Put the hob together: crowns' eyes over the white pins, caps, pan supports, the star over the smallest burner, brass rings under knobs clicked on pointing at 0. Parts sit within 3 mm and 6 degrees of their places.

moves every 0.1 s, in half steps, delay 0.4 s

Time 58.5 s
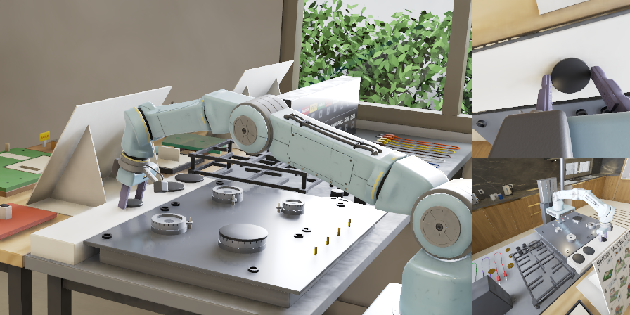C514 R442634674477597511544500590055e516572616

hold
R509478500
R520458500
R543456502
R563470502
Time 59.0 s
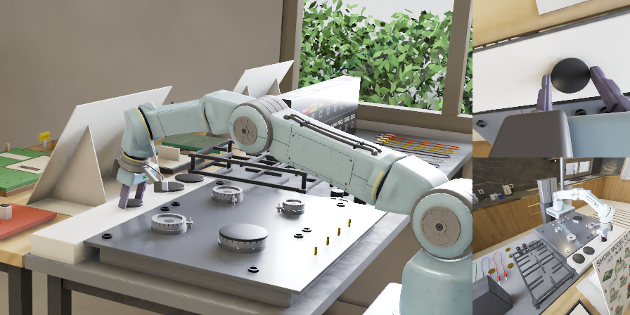C514 R442634674477597511544500590054e516572616

R575474501
R592472499
R604472501
R616474504e565414492
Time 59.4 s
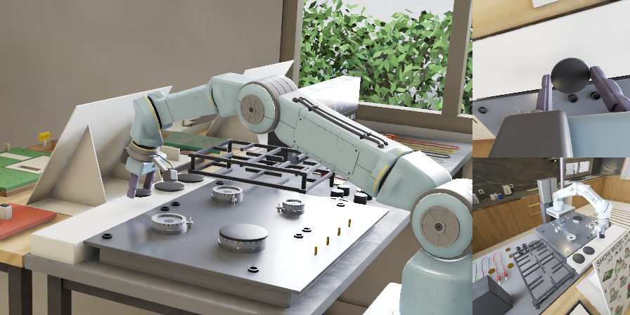C514 R449627674476597511544500590054e519562616

R620478502
R622480501
R626482501
R623490500
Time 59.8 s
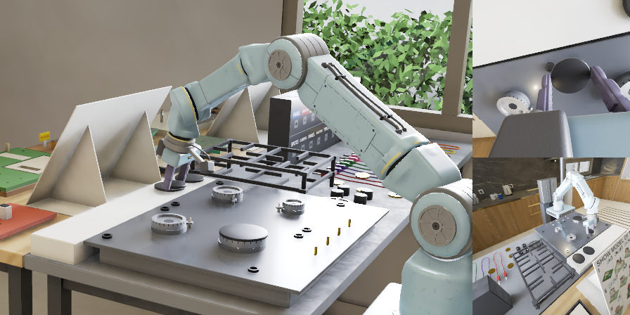C514 R469621675476596512544500590054e531541614

R624494502
R623496500
R624498502
R613502501
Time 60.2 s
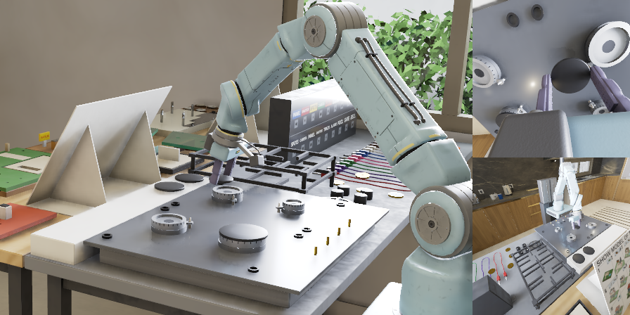C514 R496617675476596512544500590054e546526613

R598508501
R566518500
R533524500
R511518499
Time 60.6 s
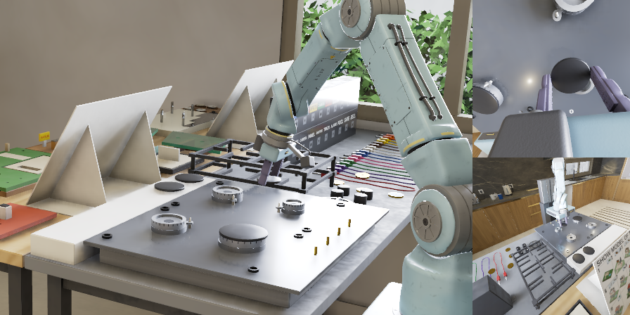C514 R523617676476596512544500590054e563517614

R504506500
hold
hold
hold
